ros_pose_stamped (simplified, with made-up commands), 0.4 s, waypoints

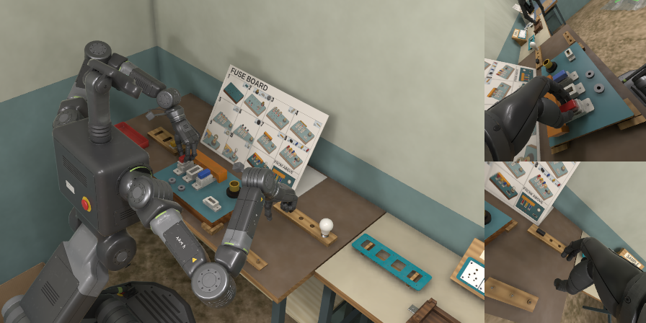R 358 -417 171, 0 1 -100, 100 -1 0, 49, tips 15 14 124, 24 79 126, 6 79 126, -10 40 66, -21 39 60. L 371 67 97, -6 0 -100, -6 100 1, 15, tips 15 -30 124, 24 -59 126, 7 -60 125, -10 -42 56, -22 -42 51. Base. Camera -507 -1193 1272, 53 58 -62, 74 -67 1
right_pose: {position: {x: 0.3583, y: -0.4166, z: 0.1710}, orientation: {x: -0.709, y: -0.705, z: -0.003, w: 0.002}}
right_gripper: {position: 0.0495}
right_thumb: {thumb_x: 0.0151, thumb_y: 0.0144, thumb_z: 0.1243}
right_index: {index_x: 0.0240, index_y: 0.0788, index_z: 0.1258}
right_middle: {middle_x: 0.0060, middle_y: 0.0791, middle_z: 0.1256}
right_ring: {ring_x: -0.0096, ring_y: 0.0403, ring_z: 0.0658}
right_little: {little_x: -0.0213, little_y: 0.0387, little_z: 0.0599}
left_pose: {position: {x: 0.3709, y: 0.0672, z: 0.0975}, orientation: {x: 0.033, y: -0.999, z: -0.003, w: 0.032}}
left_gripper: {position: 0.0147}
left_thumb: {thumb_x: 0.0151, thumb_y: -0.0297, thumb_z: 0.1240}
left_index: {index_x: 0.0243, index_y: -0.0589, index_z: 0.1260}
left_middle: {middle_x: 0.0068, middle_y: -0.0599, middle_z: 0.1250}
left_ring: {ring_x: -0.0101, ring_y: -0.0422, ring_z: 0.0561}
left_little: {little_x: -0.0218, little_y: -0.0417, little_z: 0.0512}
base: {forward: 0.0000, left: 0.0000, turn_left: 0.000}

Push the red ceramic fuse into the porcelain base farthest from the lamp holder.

right_pose: {position: {x: 0.3580, y: -0.4167, z: 0.1710}, orientation: {x: -0.709, y: -0.705, z: -0.003, w: 0.001}}
right_gripper: {position: 0.0494}
right_thumb: {thumb_x: 0.0153, thumb_y: 0.0141, thumb_z: 0.1243}
right_index: {index_x: 0.0239, index_y: 0.0784, index_z: 0.1257}
right_ring: {ring_x: -0.0097, ring_y: 0.0404, ring_z: 0.0653}
right_little: {little_x: -0.0211, little_y: 0.0386, little_z: 0.0600}
left_pose: {position: {x: 0.3703, y: 0.0670, z: 0.0907}, orientation: {x: 0.033, y: -0.999, z: -0.003, w: 0.032}}
left_gripper: {position: 0.0004}
left_thumb: {thumb_x: 0.0182, thumb_y: -0.0514, thumb_z: 0.1169}
left_index: {index_x: 0.0218, index_y: -0.0465, index_z: 0.1215}
left_middle: {middle_x: 0.0060, middle_y: -0.0506, middle_z: 0.1209}
left_ring: {ring_x: -0.0106, ring_y: -0.0417, ring_z: 0.0566}
left_little: {little_x: -0.0212, little_y: -0.0408, little_z: 0.0518}
base: {forward: -0.0001, left: -0.0001, turn_left: 0.000}
